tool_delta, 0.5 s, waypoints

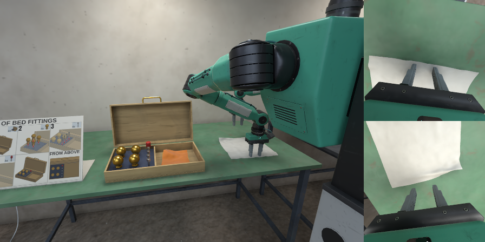R 358 382 1127, 1 100 1, -99 1 -12, 41. L 391 481 893, -1 100 1, -99 -1 -13, 40. Base. Camera 494, -1 30 95, 100 2 0

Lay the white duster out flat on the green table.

R500500500 L499500503500500500482 B500500500
